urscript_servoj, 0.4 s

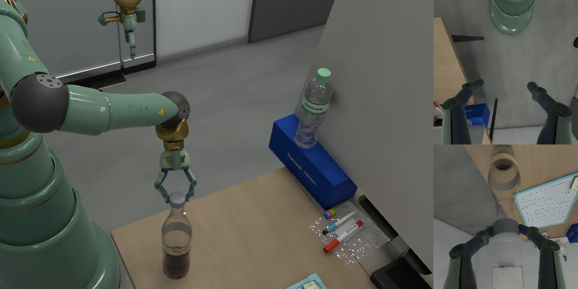R joints 8 95 -33 105 61 -81 39, 250 -503 259, -15 -50 -85, 96 -29 0, 24, tips 0 -17 96, 0 18 96. L joints 73 2 -76 97 -107 105 169, 314 -96 312, -1 0 -100, 19 98 0, 50, tips 0 31 96, 0 -30 97. Torso joints 493. Camera -15 -1054 1065, 36 58 -73, 89 -46 7
servoj([0.1438, 1.6641, -0.5750, 1.8295, 1.0618, -1.4162, 0.6853]) # right
rq_move(181) # right
set_thumb([0.000, -0.017, 0.096]) # right
set_index([0.000, 0.018, 0.096]) # right
servoj([1.2806, 0.0348, -1.3214, 1.6942, -1.8702, 1.8292, 2.9579]) # left
rq_move(102) # left
set_thumb([0.000, 0.031, 0.096]) # left
set_index([0.000, -0.030, 0.097]) # left
set_torso([0.493])

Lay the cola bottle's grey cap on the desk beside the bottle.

servoj([0.1358, 1.6309, -0.5748, 1.9899, 1.0167, -1.5086, 0.8389]) # right
rq_move(227) # right
set_thumb([0.000, 0.001, 0.088]) # right
set_index([0.000, -0.010, 0.083]) # right
